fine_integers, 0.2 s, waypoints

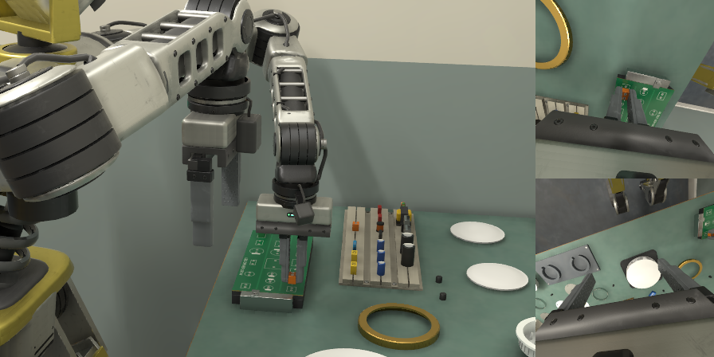R 313 -138 1070, 0 0 -100, 0 100 0, 110. L 349 181 851, 0 0 -100, -100 -8 0, 11. Base. Camera 527 -961 1411, -18 93 -33, 98 20 2
31258,-13753,106998,1,31415,-9,11000,34893,18097,85076,-23064,21318,1,1094,0,0,0

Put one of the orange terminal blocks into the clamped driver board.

31263,-13737,106972,6,31421,-7,11000,34871,17959,84808,-23067,21327,-37,0,-3,1,-4
